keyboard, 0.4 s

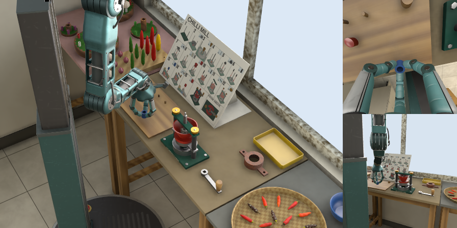R -107 1534 1662, 0 100 0, -21 0 -98, 18, tips 0 -17 152, 15 8 152, -15 9 152. Base. Camera 1590, 0 68 73, 100 0 0

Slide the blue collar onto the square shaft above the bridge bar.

> d14 r89 s13 x14
